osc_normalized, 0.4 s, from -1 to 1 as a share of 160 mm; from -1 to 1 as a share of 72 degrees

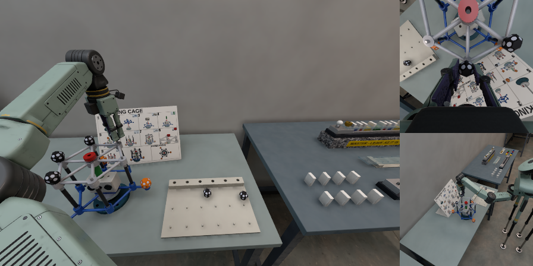R 778 180 268, -1 -1 -100, 66 75 -1, 30. Base. Camera 242 -22 580, 81 -21 -55, -25 -97 0

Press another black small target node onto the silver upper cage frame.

[0.012, 0.018, 0.003, 0.001, 0.000, -0.002, 1.00, 0.000, 0.000, 0.000]
